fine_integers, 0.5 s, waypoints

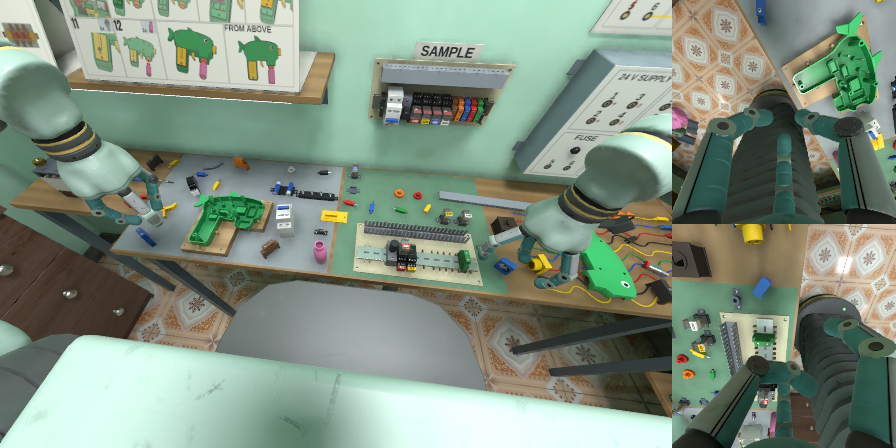R 351 -313 132, 0 0 -100, -89 45 0, 78, tips 0 26 106, 50 29 147, -50 29 147. L 325 398 188, 0 0 -100, 100 0 0, 30, tips 0 23 146, 20 -12 146, -19 -11 146. Base. Head 7 55. Camera 96 9 545, 57 7 -82, 12 -99 0
35119,-31324,13167,16486,-26737,-65,7843,0,2599,10582,5028,2884,14681,-5013,2855,14715,32478,39816,18809,-22212,-22202,54,2954,0,2316,14637,1952,-1191,14591,-1944,-1090,14616,0,0,0,1216,9527

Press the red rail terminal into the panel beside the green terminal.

32520,-40160,14927,22102,-22323,14,7811,0,2588,10560,5025,2841,14691,-4982,2851,14728,32484,39790,18818,-22212,-22201,53,2967,0,2324,14637,1963,-1190,14586,-2013,-1039,14620,-1,-17,0,1215,9527
